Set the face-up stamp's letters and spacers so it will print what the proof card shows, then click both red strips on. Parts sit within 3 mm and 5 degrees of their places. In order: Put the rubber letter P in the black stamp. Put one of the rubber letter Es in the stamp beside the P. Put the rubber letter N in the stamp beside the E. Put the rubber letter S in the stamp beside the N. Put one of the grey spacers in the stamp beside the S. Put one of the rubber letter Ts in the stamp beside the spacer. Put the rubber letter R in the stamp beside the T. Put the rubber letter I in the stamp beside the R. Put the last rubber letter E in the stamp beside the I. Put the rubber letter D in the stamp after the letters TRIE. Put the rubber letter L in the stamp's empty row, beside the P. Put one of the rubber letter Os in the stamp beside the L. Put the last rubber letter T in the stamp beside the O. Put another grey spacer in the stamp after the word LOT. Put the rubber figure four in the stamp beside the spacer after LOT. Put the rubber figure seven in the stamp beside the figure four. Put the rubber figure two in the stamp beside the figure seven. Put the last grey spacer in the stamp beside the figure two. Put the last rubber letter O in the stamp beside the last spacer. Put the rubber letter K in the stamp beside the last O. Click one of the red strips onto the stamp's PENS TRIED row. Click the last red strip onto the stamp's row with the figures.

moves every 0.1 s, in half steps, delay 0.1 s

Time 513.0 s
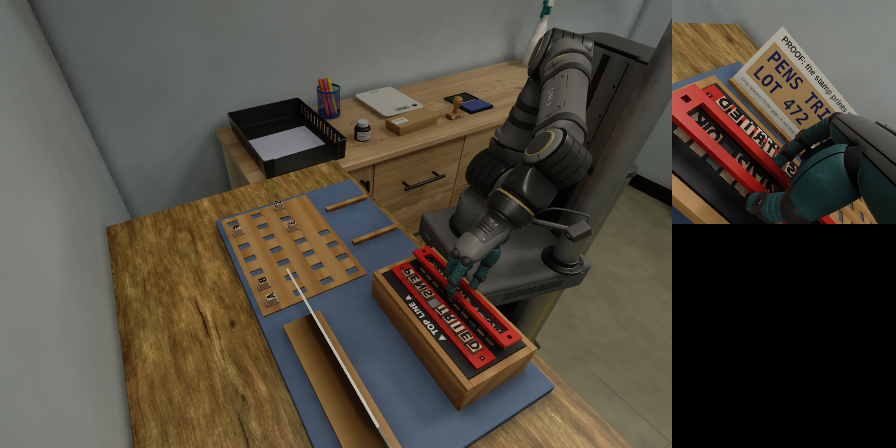C541 R545610342488599493412486454014t518517605i517559606m505528569e600558432

R498508500
R496506501
R496504501
R496504501503500495500
R496506499506500489500
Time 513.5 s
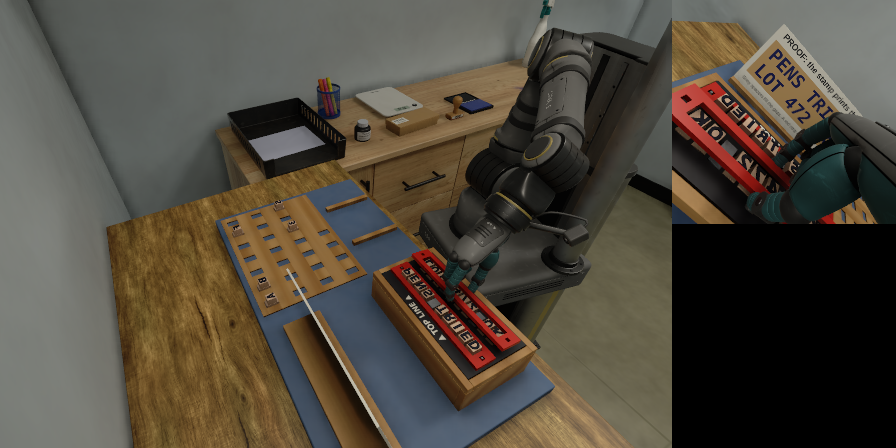C541 R544612341488599493412486454014t518517605i517559606m505528569e600558432

R496506499509500482500
R496506499509500482500
R496504501508500485500
hold
hold
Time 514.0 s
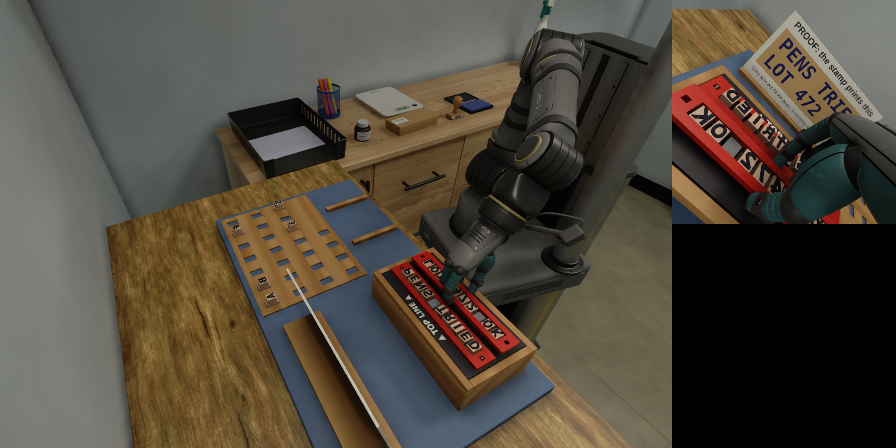C541 R544613341498600499412498453014t518517605i517559606m505528569e594557430

hold
hold
Rt505496500i502504499
Rt507494500i503505498
Rt509492499i504507497
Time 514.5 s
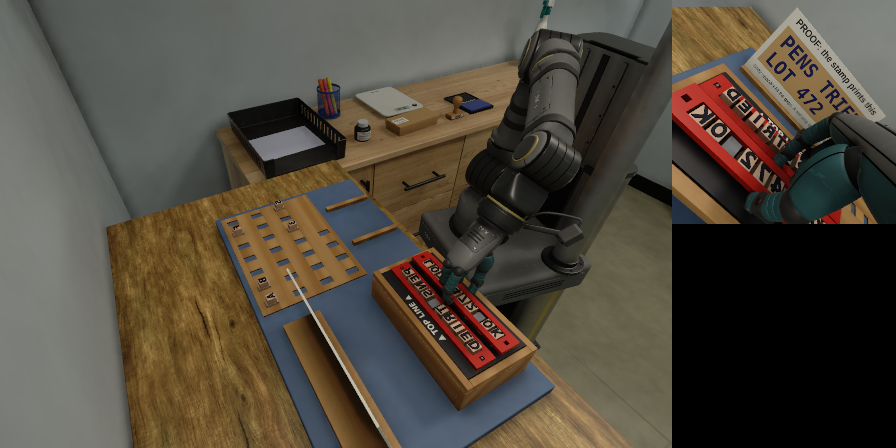C541 R544613341499600499412498453017t522515605i518561605m505528569e594557430

Rt503496500i501503499
Rt497501500i499499501
Rt494504500i498497502
Ri498497501
Rt497502500
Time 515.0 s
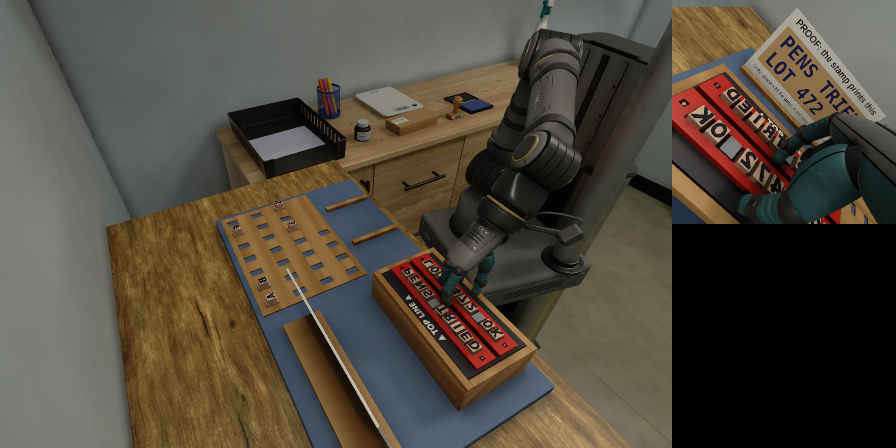C541 R544613341499600499412498453019t521514605i518563605m505528569e594557430

Ri499497500
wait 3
Ri500501500
hold
R498496500
R498486502
R498478502502498498500
R499478504
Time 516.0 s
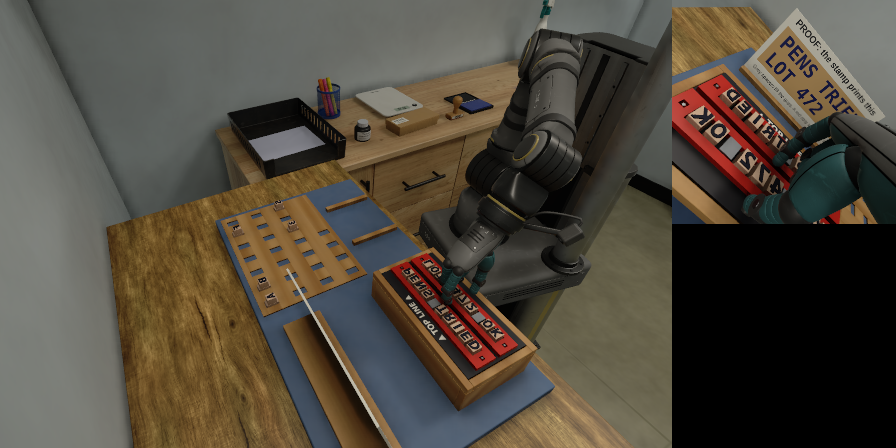C541 R544613341499600499412498453018t520514605i517561605m505528569e594557430

hold
hold
hold
hold
Rt499507500i500493500
Rt499510500i500492500
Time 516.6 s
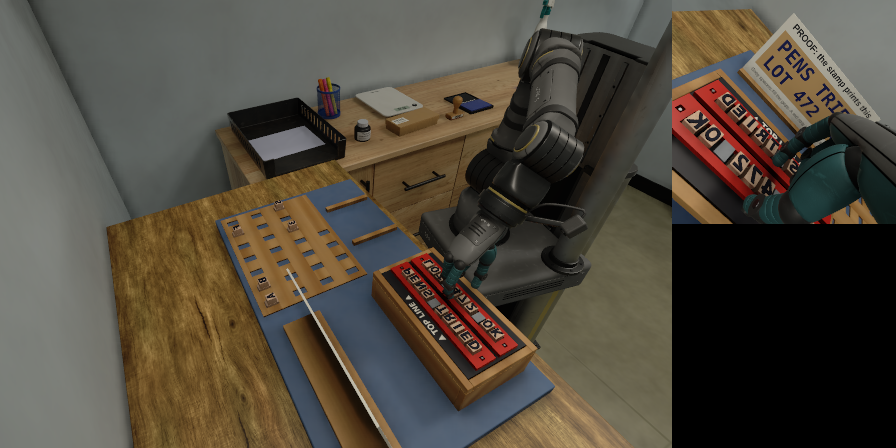C541 R544610342500600500412500453018t520514605i517561605m505528569e594557430

hold
Rt500506500
hold
hold
hold
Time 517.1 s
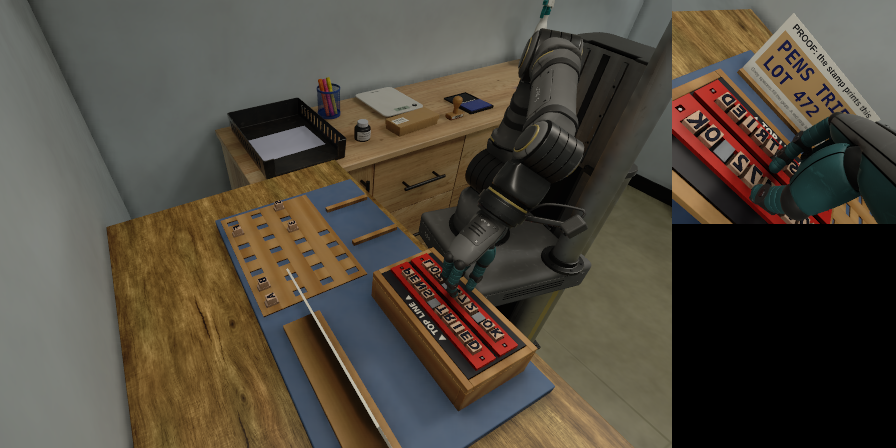C541 R544610342500600500412500453003t519524605i517553605m505528569e594557430

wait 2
R498508500
R496518501
R496526501
R496526501
R498524502
R498524502
